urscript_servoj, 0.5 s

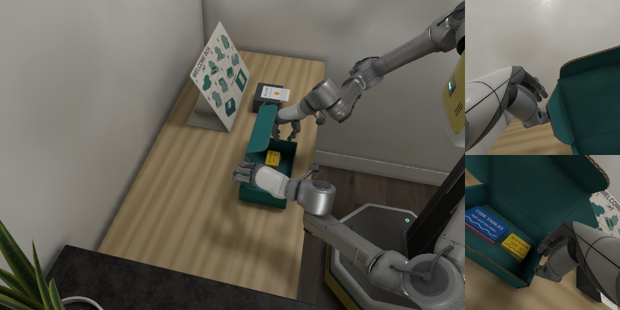R joints 34 20 -57 109 6 -91 66, 582 -20 875, 0 0 -100, 100 4 0, 27, tips 15 31 133, 25 74 135, 7 75 136, -11 74 131. L joints 29 63 -62 102 -51 -37 139, 674 255 967, 67 -34 -67, -73 -12 -67, 30, tips 15 -27 134, 25 -73 135, 7 -74 135, -11 -74 131. Torso joints 785. Base. Camera 566 902 1806, 15 -64 -75, -97 -22 0
servoj([0.5978, 0.3560, -0.9916, 1.9027, 0.1133, -1.5928, 1.1565]) # right
rq_move(188) # right
set_thumb([0.015, 0.031, 0.133]) # right
set_index([0.025, 0.074, 0.135]) # right
set_middle([0.007, 0.075, 0.136]) # right
set_ring([-0.011, 0.074, 0.131]) # right
servoj([0.5058, 1.0951, -1.0780, 1.7840, -0.8853, -0.6543, 2.4238]) # left
rq_move(181) # left
set_thumb([0.015, -0.027, 0.134]) # left
set_index([0.025, -0.073, 0.135]) # left
set_middle([0.007, -0.074, 0.135]) # left
set_ring([-0.011, -0.074, 0.131]) # left
set_torso([0.785])
set_base([0.000, 0.000, 0.0000])

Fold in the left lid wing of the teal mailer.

servoj([0.4761, 0.6303, -0.9355, 2.0933, -0.1790, -1.1817, 1.1431]) # right
rq_move(180) # right
set_thumb([0.015, 0.028, 0.134]) # right
set_middle([0.007, 0.074, 0.135]) # right
set_ring([-0.012, 0.074, 0.131]) # right
servoj([0.5390, 1.1214, -1.0980, 1.7743, -0.8696, -0.6314, 2.3674]) # left
rq_move(182) # left
set_thumb([0.015, -0.028, 0.134]) # left
set_index([0.025, -0.074, 0.135]) # left
set_base([0.000, 0.000, 0.0002])
